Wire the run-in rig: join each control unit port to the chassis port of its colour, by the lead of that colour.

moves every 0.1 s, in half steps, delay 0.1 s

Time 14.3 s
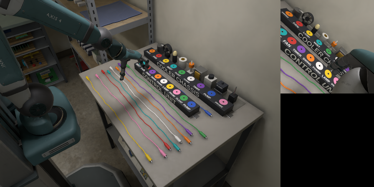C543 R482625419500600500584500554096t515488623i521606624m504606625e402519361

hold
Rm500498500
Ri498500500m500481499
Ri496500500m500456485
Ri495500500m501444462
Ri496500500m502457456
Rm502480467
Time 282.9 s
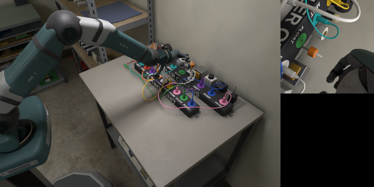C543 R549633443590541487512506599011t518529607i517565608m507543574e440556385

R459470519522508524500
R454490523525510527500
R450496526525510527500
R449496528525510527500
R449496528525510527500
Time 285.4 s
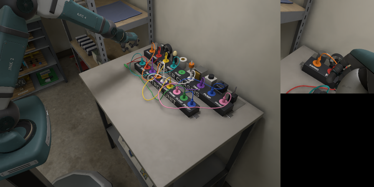C543 R476632480493595529583490554011t518529607i517565608m507543574e413536389

R469578515503504512500
R480560511501502506500
R491534504
hold
hold
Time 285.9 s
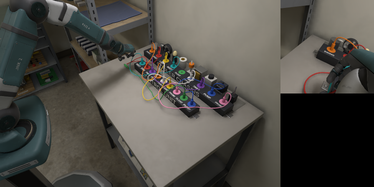C543 R468649484485593533587496550011t518529607i517565608m507543574e415543396

hold
R490516519500496500500
R480534537500494500500
R471548552500492500500
R470550556500490500500
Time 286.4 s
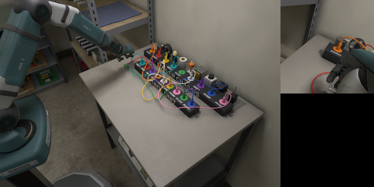C543 R465654489484593532585497553011t518529607i517565608m507543574e416546399

R468552557500490500500
R470554550502492500500
R480550531
R494542508
R506524488500502500500
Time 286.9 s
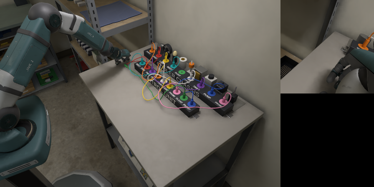C543 R459667500482593531581497558011t518529607i517565608m507543574e416557410

R514508478
R517502474500504500500
R517502474500504500500t499500500
R516502472500506500500
R517502474
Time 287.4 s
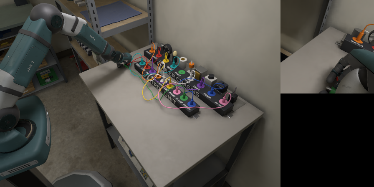C543 R462669495483593532583496556010t518530606i517565608m507543574e418558409

R515502476500504500500t499499500
R514504478500504500500
R509504486
R505504493t499498501
Rt498498501
